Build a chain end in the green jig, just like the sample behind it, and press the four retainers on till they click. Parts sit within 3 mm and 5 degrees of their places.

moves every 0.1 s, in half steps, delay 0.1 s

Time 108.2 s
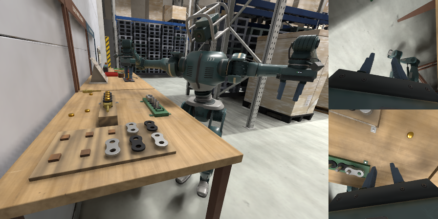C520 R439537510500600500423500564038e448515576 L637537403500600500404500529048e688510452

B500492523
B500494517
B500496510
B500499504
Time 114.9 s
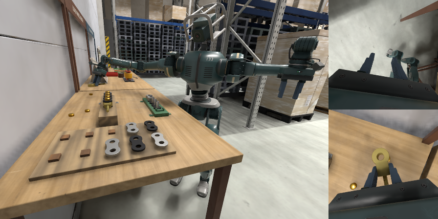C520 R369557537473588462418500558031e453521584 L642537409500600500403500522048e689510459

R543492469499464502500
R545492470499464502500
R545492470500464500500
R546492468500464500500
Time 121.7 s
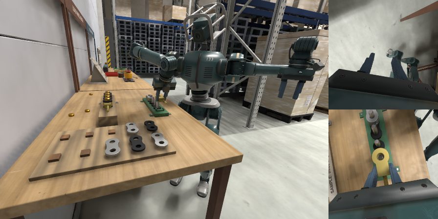C520 R498555446484589544594500533031e462493480 L642537409500600500403500522048e689510459

R487512505503498499500
R489514504
R496514500
R500514500
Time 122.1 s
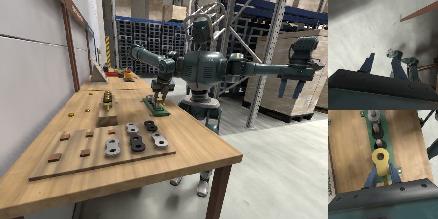C520 R496558447484588545594499534031e460494481 L642537409500600500403500522048e689510459

R500516500
R500522500
R500528500
R500526500
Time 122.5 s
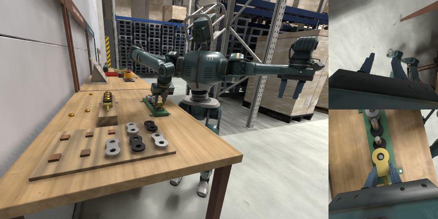C520 R496563447485588545594499534031e460496480 L642537409500600500403500522048e689510459

R500518500
R501508498
hold
hold
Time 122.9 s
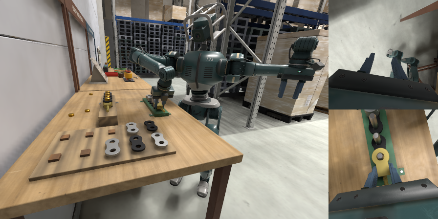C520 R496566447484588545594500534031e461499480 L642537409500600500403500522048e689510459

R500506500498500499524
hold
R496506498500500500500
hold
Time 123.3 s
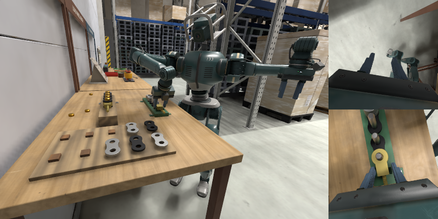C520 R497566447484588544594500534050e460499480 L642537409500600500402500522048e689510459

hold
hold
R502496501
R500480500
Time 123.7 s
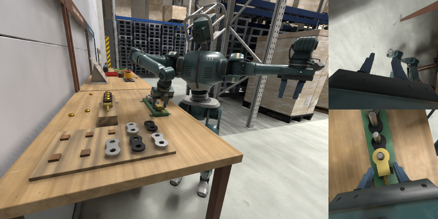C520 R496567447484588544594500534055e460499480 L642537409500600500402500522048e689510459

R499460502
R492438507e495462515
R487428514500502500500
R490452513498514499500
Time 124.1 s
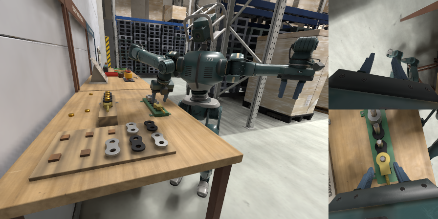C520 R495555448485588544594500533055e459492483 L642537409500600500403500522048e689510459

R493482510496528498500
R494494508496536498500
R493496510496538498500
R489496515496536498500
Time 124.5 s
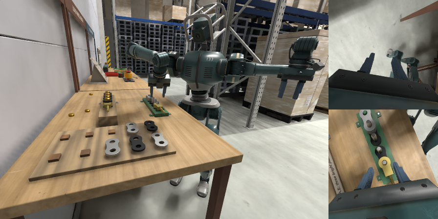C520 R494552450495590544599500513055e456491487 L642537409500600500403500522048e689510459

R486496516496536498500
R486496516497536501500
R486496516497536501500e479490536
R483496517496534500500e477492540
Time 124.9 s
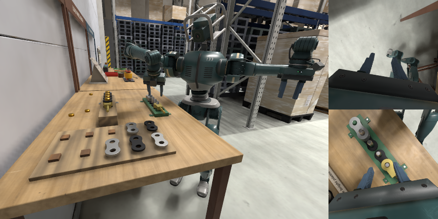C520 R490551454508591541598500481055e449491496 L642537409500600500403500522048e689510459

R484494515496534500500
R484494515497536501500
R484496515497536501500
R484496515495536502500
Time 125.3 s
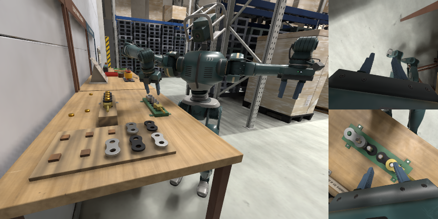C520 R487550457518592535590500456055e444491505 L642537409500600500403500522048e689510459

R484494515495536502500
R482494516497536503500
R483496514497536501500
R483496514497534501500e489498543
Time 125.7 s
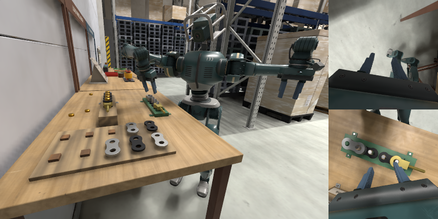C520 R484549460524593527576499435055e441492513 L642537409500600500403500522048e689510459

R483496514498534504500
R483494514498536504500
R483494514497536503500
R482496516498536504500
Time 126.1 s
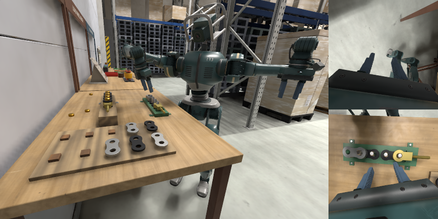C520 R480548463528594518556499417055e439492523 L642537409500600500402500522048e689510459

R482496516498536504500
R483494514498534504500
R481494513498534504500
R480496515498536504500
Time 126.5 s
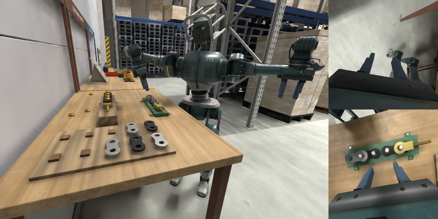C520 R476547467528595509531499405055e437494532 L642537409500600500403500522048e689510459

R480496515500536504500e499502541
R480496515501536503500e500502538
R483494514501536503500e499512535
R482494516500534504500
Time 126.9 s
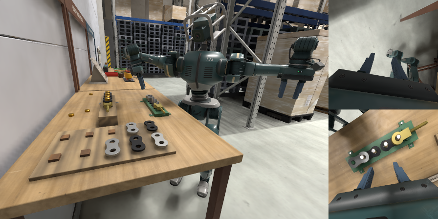C520 R472546470527596501504500400055e437496541 L642537409500600500403500522048e689510459

R480496515500534504500
R480496515500536504500
R479494517501536503500
R479494517503536503500
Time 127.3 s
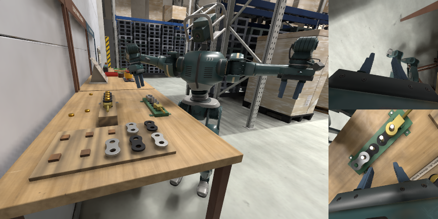C520 R467544473523597494476499403055e437500549 L642537409500600500403500522048e689510459

R480496515503536503500
R480496515503534503500
R479494517503534503500
R479494517503536503500
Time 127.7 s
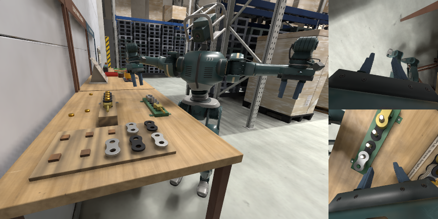C520 R463543477518598490451500413055e438503554 L642537409500600500403500522048e689510459

R479496517503536503500
R479496517503536503500
R479496517503536503500
R481494518503536503500
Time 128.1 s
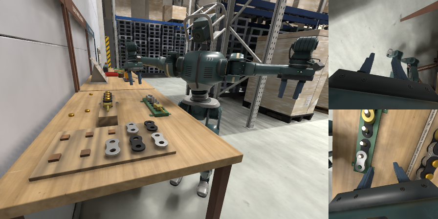C520 R458542481512599487426500432055e439507560 L642537409500600500403500522048e689510459

R481494518504534502500
R481496518504534502500
R478496519505536503500
R478496519504536502500
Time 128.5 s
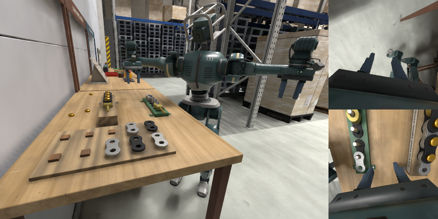C520 R453541485506599488411500455055e440509563 L642537409500600500403500522048e689510459

R481496518504536502500
R481494518504536502500
R481494518504534500500
R480496519506534501500
